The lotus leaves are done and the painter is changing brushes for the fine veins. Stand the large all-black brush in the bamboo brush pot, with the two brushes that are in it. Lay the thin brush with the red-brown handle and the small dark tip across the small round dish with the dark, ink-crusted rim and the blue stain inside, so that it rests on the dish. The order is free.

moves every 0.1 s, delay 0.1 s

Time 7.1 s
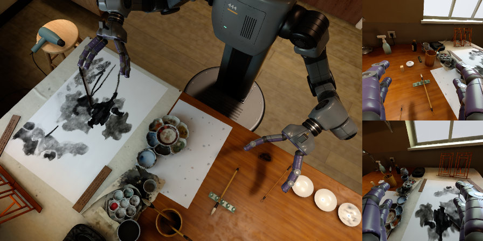C567 R427716395477535409404510528151t522413676i522587676m478587676r478413676e484760525 L572722301429540443436497577151t522588676i522412676m478412676r478588676e661765407

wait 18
Lt500499500i500501500m500501500r500499500
L503504500501500499500t500491500i500509500m500509500r500491500
L506509500502499497500t500488500i500512500m500512500r500488500
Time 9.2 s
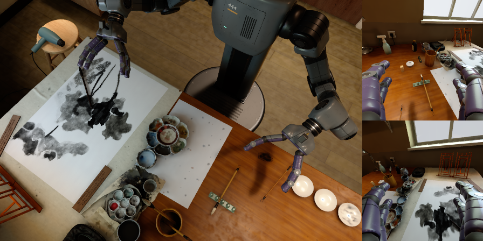C567 R427716395477535409404510528151t522413676i522587676m478587676r478413676e484760525 L573723301429541443436497577150t522584676i522416676m478416676r478584676e661765407

L510514500503499496500t500489500i500511500m500511500r500489500
L513517500504499495500t500493500i500511500m500511500r500489500
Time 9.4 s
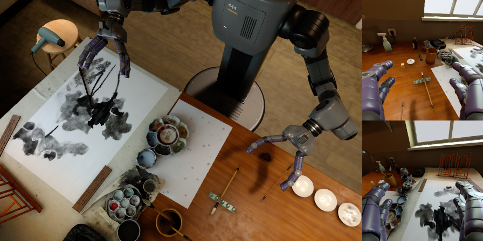C567 R427716395477535409404510528151t522413676i522587676m478587676r478413676e484760525 L575726301431544443436497576132t522576676i522424676m478424676r478576676e662764409

L516523500505499494500t500495500i500511500m500511500r500489500
L518527500506498494500t500495500i500511500m500511500r500489500
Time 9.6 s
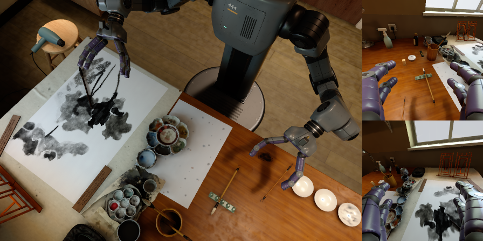C567 R427716395477535409404510528151t522413676i522587676m478587676r478413676e484760525 L578731301433549444435497576121t522572676i522431676m478431676r478569676e664763410

L519528499506498493500t500494500i500511500m500511500r500489500
L519528499506499493500t500493500i500511500m500511500r500489500e506496508
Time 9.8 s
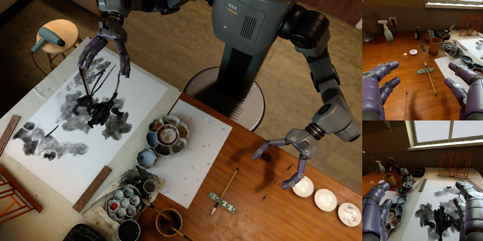C567 R427716395477535409404510528151t522413676i522587676m478587676r478413676e484760525 L582738301436555446434497575111t522568676i522438676m478438676r478562676e666762413

L519528499506499493500t500492500i500511500m500511500r500489500e505497507
L518528499506498493500t500491500i500512500m500512500r500488500
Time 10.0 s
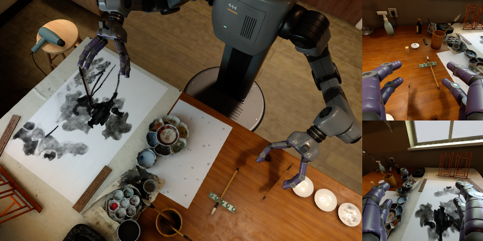C567 R427716395477535409404510528151t522413676i522587676m478587676r478413676e484760525 L587744300439560448433497574099t522563676i522445676m478445676r478555676e667762415

L518528499505498493500t500491500i500512497m500512497r500488497
L518528499505498493500t500491500i500512491m500512491r500488491
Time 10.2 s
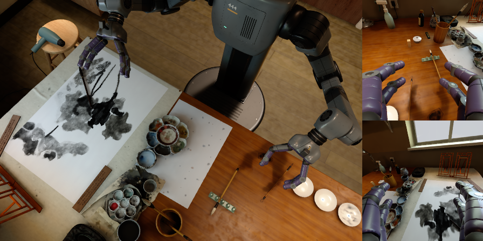C567 R427716395477535409404510528151t522413676i522587676m478587676r478413676e484760525 L591750300443565449432498573086t522557676i522452675m478452675r478548675e669760416

L518528498505498493500t500491500i500512483m500512483r500488483
L518529497505499493500t500491499i500511484m500511484r500489484
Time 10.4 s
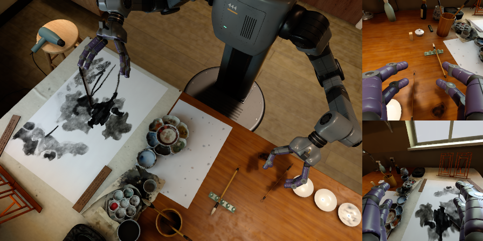C567 R427716395477535409404510528151t522413676i522587676m478587676r478413676e484760525 L595757300448570451431499572070t522551676i522462667m478462667r478538667e670759417

L515529497505499494500t500489490i500510489m500510489r500490489e504497501
L513529496505498494500t500488485i500510496m500510496r500490496e502498500
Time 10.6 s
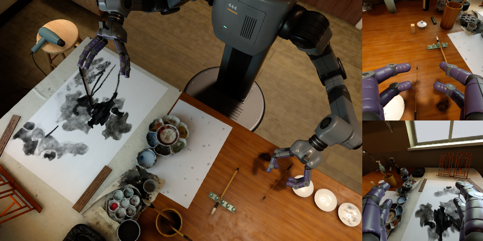C567 R427716395477535409404510528151t522413676i522587676m478587676r478413676e484760525 L599763299451574453430499572057t522544673i522468657m478468657r478532657e671758418

L510527496504498495500t500488483i500510499m500510499r500490499
L507527496503499496500t500489489
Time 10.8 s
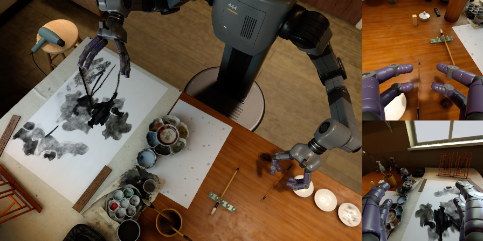C567 R427716395477535409404510528151t522413676i522587676m478587676r478413676e484760525 L601769298455577455429500571042t522536661i522474656m478474656r478526656e672758418

L504526496503500497500t500492495i500505500m500505500r500495500
L501524496502500498500t500494499i500505500m500505500r500495500
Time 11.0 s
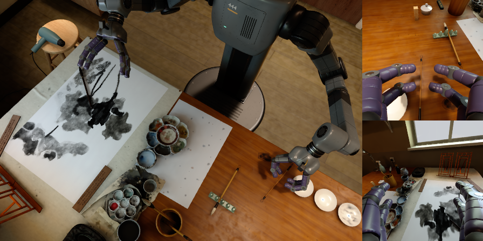C567 R427716395477535409404510528151t522413676i522587676m478587676r478413676e484760525 L602775297456579457429500571032t522529656i522478656m478478656r478522656e672757417

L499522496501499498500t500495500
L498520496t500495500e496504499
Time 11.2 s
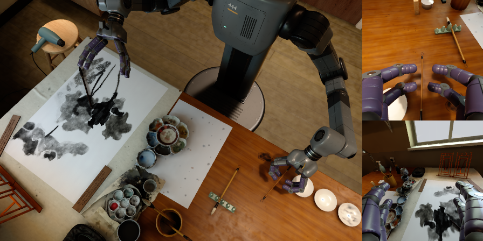C567 R427716395477535409404510528151t522413676i522587676m478587676r478413676e484760525 L602780296458580457429500570026t522526656i522481656m478481656r478519656e672757417

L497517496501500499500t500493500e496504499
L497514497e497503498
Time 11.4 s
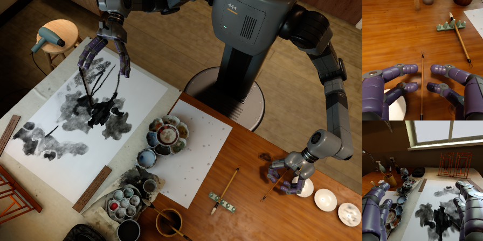C567 R427716395477535409404510528151t522413676i522587676m478587676r478413676e484760525 L601785296458581458429500570022t522522656i522482656m478482656r478518656e671758417

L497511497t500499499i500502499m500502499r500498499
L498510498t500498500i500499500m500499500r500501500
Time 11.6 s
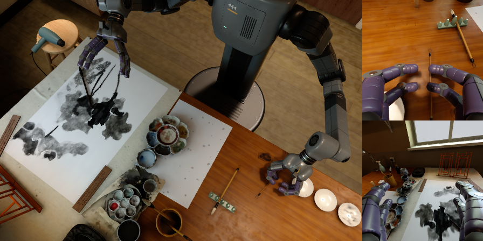C567 R427716395477535409404510528151t522413676i522587676m478587676r478413676e484760525 L601787295458581458429500570019t522520656i522482656m478482656r478518656e671759417

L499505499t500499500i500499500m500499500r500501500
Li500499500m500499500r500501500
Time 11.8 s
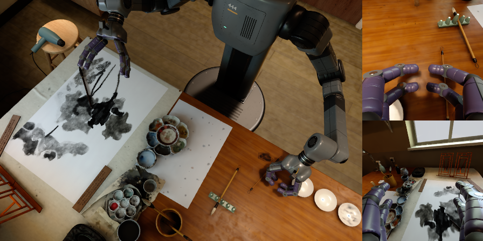C567 R427716395477535409404510528151t522413676i522587676m478587676r478413676e484760525 L600789295458581458429500570018t522519656i522482656m478482656r478518656e671759417

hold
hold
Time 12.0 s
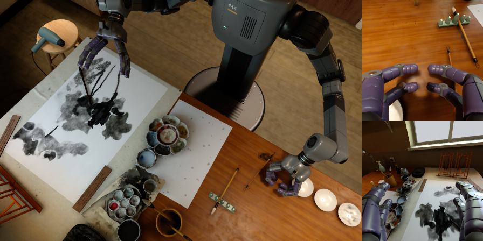C567 R427716395477535409404510528151t522413676i522587676m478587676r478413676e484760525 L600789295458581458429500570018t522519656i522481656m478481656r478519656e671759417

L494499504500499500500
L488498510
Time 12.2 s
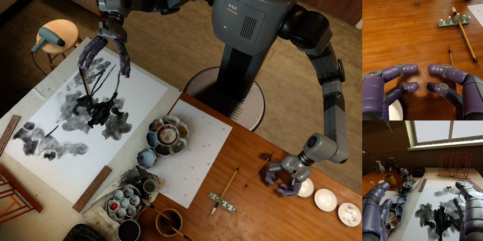C567 R427716395477535409404510528151t522413676i522587676m478587676r478413676e484760525 L600789295459581458428500570018t522519656i522481656m478481656r478519656e671759417

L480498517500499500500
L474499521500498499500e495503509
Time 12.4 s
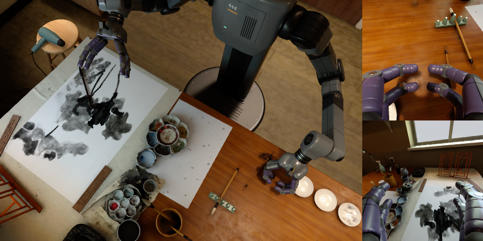C567 R427716395477535409404510528151t522413676i522587676m478587676r478413676e484760525 L595788299459581458428500569018t522519656i522481656m478481656r478519656e670759419

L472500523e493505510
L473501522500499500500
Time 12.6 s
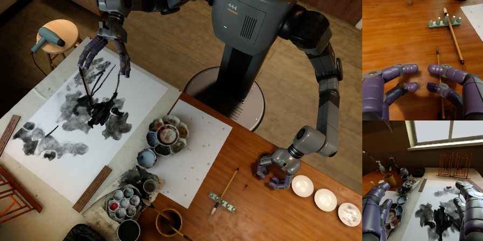C567 R427716395477535409404510528151t522413676i522587676m478587676r478413676e484760525 L589788304460581457427501568018t522519656i522481656m478481656r478519656e669760421

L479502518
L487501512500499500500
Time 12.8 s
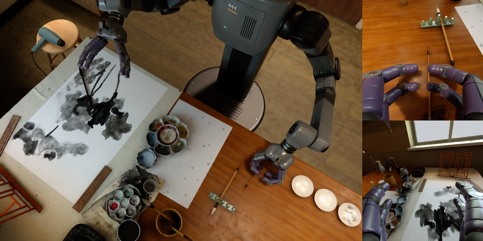C567 R426716395477535409404510528151t522413676i522587676m478587676r478413676e484760525 L584788308461581456426501568018t522519656i522481656m478481656r478519656e668761422

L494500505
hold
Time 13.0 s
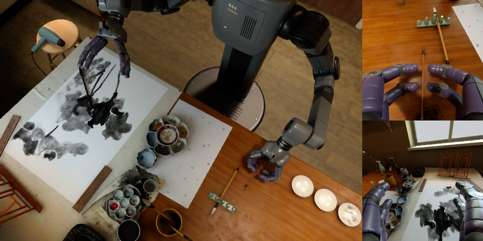C567 R427716395477535409404510528151t522413676i522587676m478587676r478413676e484760525 L583789309461581456426501567018t522519656i522481656m478481656r478519656e668761423

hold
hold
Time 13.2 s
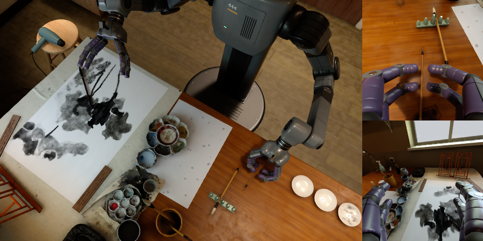C567 R427716395477535409404510528151t522413676i522587676m478587676r478413676e484760525 L583789309461581456426501567018t522519656i522481656m478481656r478519656e668761423

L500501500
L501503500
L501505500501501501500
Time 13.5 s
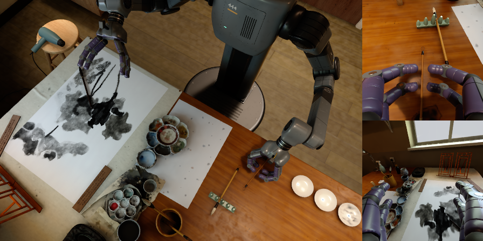C567 R427716395477535409404510528151t522413676i522587676m478587676r478413676e484760525 L583789309461581456426501567018t522519656i522481656m478481656r478519656e668761423

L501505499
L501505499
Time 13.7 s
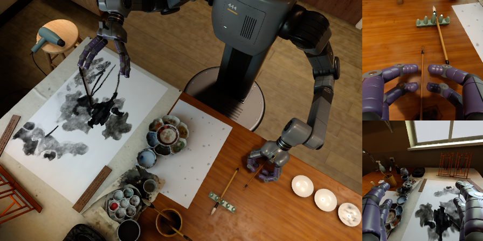C567 R427716395477535409404510528151t522413676i522587676m478587676r478413676e484760525 L583790309460581457427499568018t522519656i522481656m478481656r478519656e668761423

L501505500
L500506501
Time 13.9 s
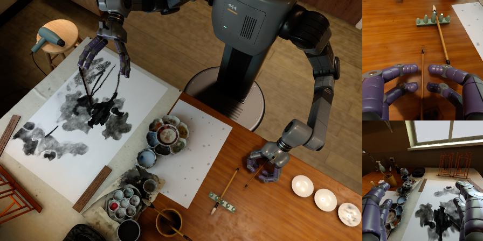C567 R427716395477535409404510528151t522413676i522587676m478587676r478413676e484760525 L583791309460581457427499568018t522519656i522481656m478481656r478519656e668761423

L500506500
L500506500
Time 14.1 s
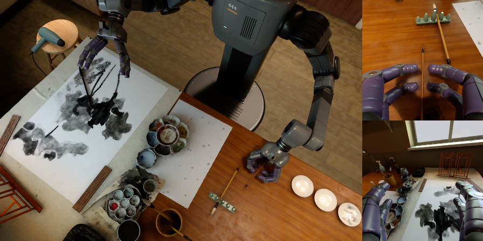C567 R427716395477535409404510528151t522413676i522587676m478587676r478413676e484760525 L583793309460581457427499568018t522519656i522481656m478481656r478519656e668761424

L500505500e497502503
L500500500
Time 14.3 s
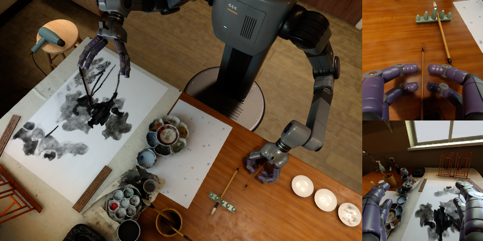C567 R427716395477535409404510528151t522413676i522587676m478587676r478413676e484760525 L583793309460581457427499568018t522519656i522481656m478481655r478518655e668761424

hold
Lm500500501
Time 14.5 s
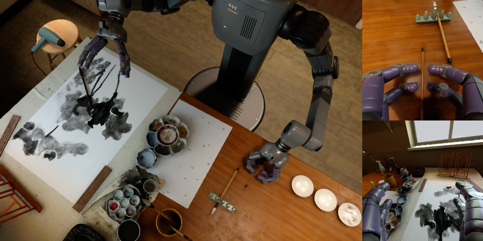C567 R427716395477535409404510528151t522413676i522587676m478587676r478413676e484760525 L583793309460581457427499568018t522519656i522481656m478481655r478519655e667761424

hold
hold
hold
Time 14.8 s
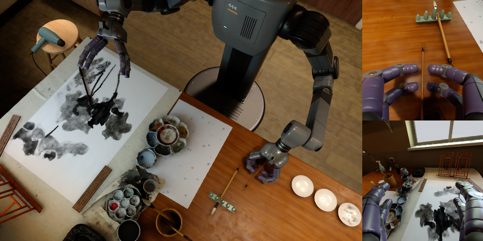C567 R427716395477535409404510528151t522413676i522587676m478587676r478413676e484760525 L583793309460581457427499568018t522519656i522481656m478482656r478519656e667761424

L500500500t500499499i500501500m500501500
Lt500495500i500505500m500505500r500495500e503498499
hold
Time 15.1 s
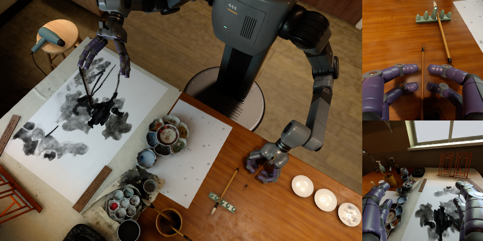C567 R427716395477535409404510528151t522413676i522587676m478587676r478413676e484760525 L583793309460581457427499568015t522517656i522483656m478483656r478518656e668761424

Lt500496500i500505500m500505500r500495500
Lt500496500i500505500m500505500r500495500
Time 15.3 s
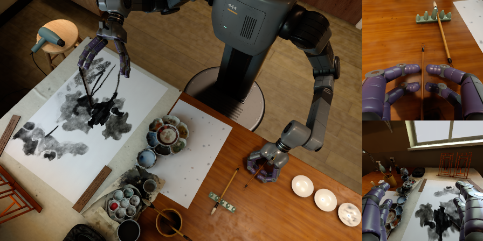C567 R427716395477535409404510528151t522413676i522587676m478587676r478413676e484760525 L583793309460581457427499568009t522514656i522486656m478486656r478514656e668761424

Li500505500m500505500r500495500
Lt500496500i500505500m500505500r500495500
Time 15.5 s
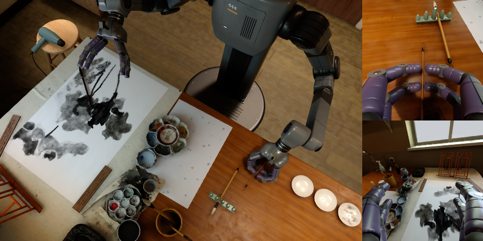C567 R427716395477535409404510528151t522413676i522587676m478587676r478413676e484760525 L583793309460581457427499568003t522512656i522489656m478489656r478511656e668761424

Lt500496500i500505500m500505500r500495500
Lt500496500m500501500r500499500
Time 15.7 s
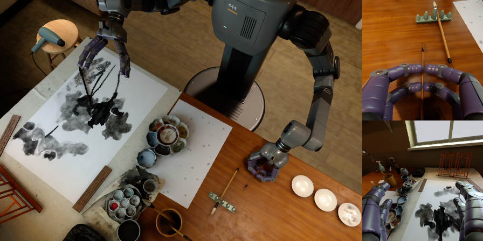C567 R427716395477535409404510528151t522413676i522587676m478587676r478413676e484760525 L583793309460581457427499568000t522509656i522492656m478491657r478510656e668761424

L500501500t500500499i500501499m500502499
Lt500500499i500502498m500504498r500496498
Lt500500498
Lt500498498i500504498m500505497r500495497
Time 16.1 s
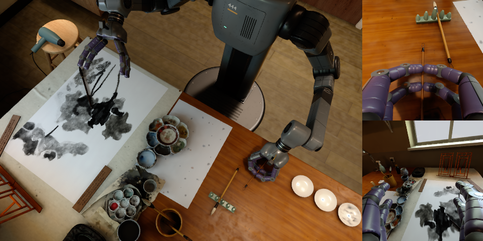C567 R427716395477535409404510528151t522413676i522587676m478587676r478413676e484760525 L583793309460581457427499568000t522509655i522493655m478491656r478510656e668760424

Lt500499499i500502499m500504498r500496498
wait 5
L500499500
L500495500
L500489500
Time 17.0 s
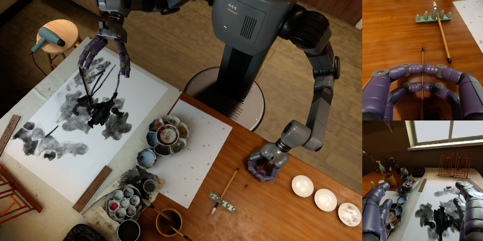C567 R427716395477535409404510528151t522413676i522587676m478587676r478413676e484760525 L583793309460581457427499568000t522509655i522493655m478491657r478510656e668760423

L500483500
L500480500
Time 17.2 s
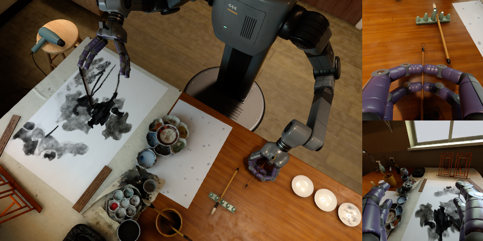C567 R427716395477535409404510528151t522413676i522587676m478587676r478413676e484760525 L583790309460581457427499568000t522509655i522493655m478491657r478510656e669760422

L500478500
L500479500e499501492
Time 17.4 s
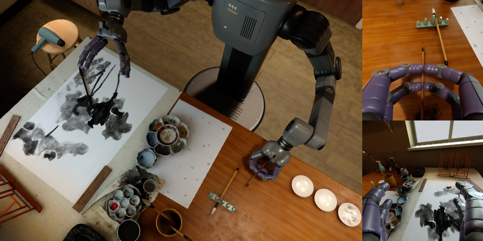C567 R427716395477535409404510528151t522413676i522587676m478587676r478413676e484760525 L583785309460581457426499568000t522509655i522493655m478491657r478510656e670760421

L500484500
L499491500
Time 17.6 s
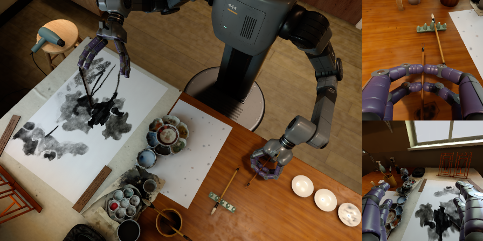C567 R427716395477535409404510528151t522413676i522587676m478587676r478413676e484760525 L583781309460581457427499568000t522509655i522493655m478491657r478510656e669760419

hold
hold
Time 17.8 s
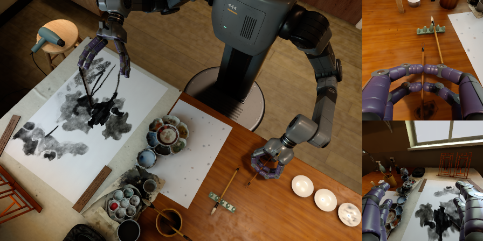C567 R427716395477535409404510528151t522413676i522587676m478587676r478413676e484760525 L583779309460581457426499568000t522509655i522493655m478491657r478510656e669760419

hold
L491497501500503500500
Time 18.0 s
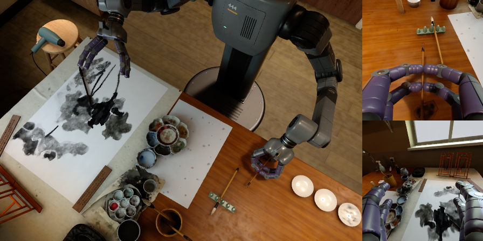C567 R427716395477535409404510528151t522413676i522587676m478587676r478413676e484760525 L583780309460581457427499568000t522509655i522493655m478491657r478510656e669760419

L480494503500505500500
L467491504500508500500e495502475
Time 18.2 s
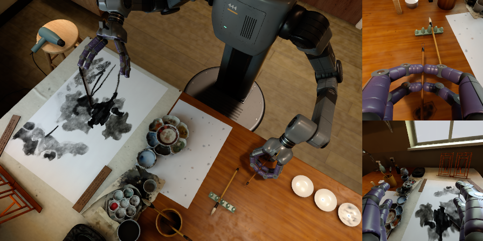C567 R427716395477535409404510528151t522413676i522587676m478587676r478413676e484760525 L579778310458581459429499571000t522509655i522493655m478491657r478510656e669760415

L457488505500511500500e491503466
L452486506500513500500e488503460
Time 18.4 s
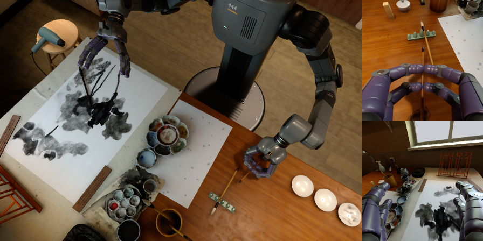C567 R427716395477535409404510528151t522413676i522587676m478587676r478413676e484760525 L569776311455581462435500576000t522509655i522493655m478491657r478510656e667761408

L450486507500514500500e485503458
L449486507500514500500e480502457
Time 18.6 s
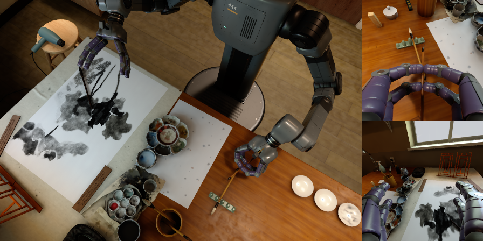C567 R427716395477535409405510528151t522413676i522587676m478587676r478413676e484760525 L558773313452581467443500582000t522509655i522493655m478491657r478510657e664761399

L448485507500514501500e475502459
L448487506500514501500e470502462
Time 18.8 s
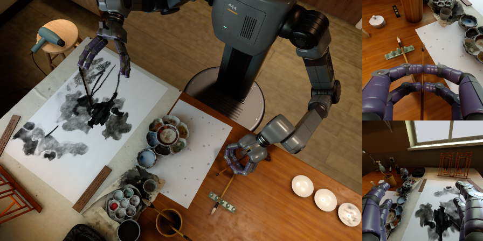C567 R427716395477535409405510528151t522413676i522587676m478587676r478413676e484760525 L547770314449581472452500588000t522509655i522493655m478491657r478510657e659762389

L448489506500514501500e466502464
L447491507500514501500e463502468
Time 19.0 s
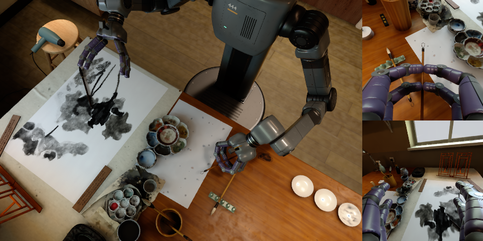C567 R427716395477535409405510528151t522413676i522587676m478587676r478413676e484760525 L536767316446581477461500592000t522509655i522493655m478491657r478510657e651762381

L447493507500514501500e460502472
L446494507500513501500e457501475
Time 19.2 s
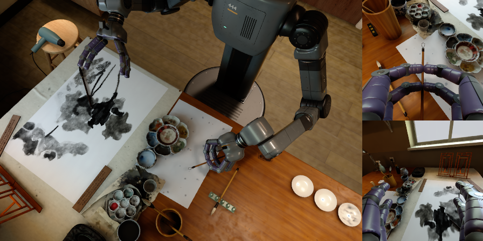C567 R427716395477535409405510528151t522413676i522587676m478587676r478413676e484760525 L524766318444581483471500596000t522509655i522493655m478491657r478510657e643762374

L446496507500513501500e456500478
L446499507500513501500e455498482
